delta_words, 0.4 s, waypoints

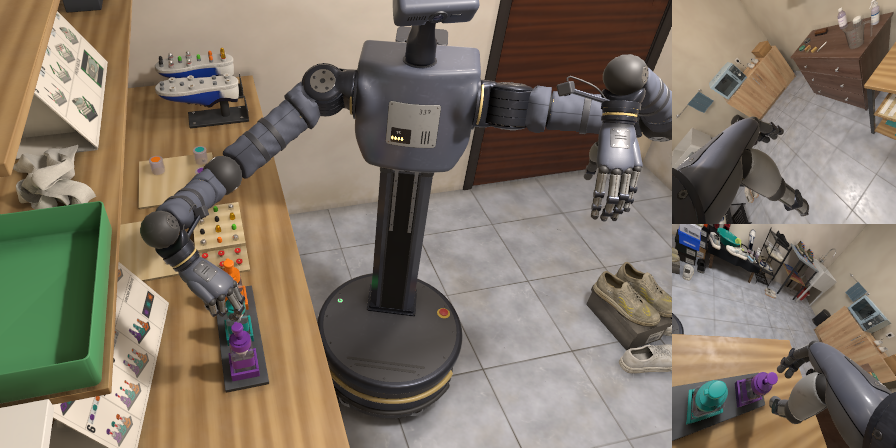R -228 971 793, 3 100 -2, 89 -4 -45, 36, tips 15 21 124, 24 72 126, 6 72 126, -10 40 66, -22 40 59. L 499 713 866, 0 100 0, 15 0 99, 96, tips 15 12 123, 21 -106 124, 4 -106 125, -13 -107 122, -28 -104 102. Base. Camera 1184, 1 68 74, 100 -1 0

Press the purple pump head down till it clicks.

R down 5 close 1t500500500i500501500m500500500r500500500l500500500 L right 0 B500500500
